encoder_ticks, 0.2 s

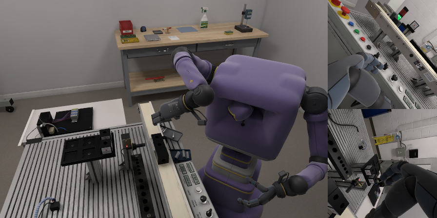R joints 135 12 -123 70 91 -114 70, 556 -242 442, -42 -43 -79, 71 -70 0, 71, tips 17 -3 106, 26 84 107, 7 84 107. L joints 15 26 -17 111 67 -52 59, 486 106 154, -8 -97 -24, -94 -1 35, 83, tips 17 11 104, 26 -92 107, 7 -92 107. Torso joints 297. Camera 1120 82 961, -70 -41 -59, -51 86 0
3589,2185,650,2850,3078,748,2841,71,17,-3,106,26,84,107,7,84,107,2224,2345,1858,3306,2808,1453,2718,83,17,11,104,26,-92,107,7,-92,107,297

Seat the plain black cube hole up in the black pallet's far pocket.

3620,2193,646,2878,3094,745,2855,72,17,-2,106,26,84,107,7,84,107,2224,2352,1861,3330,2802,1453,2731,83,17,11,104,26,-92,107,7,-92,107,273
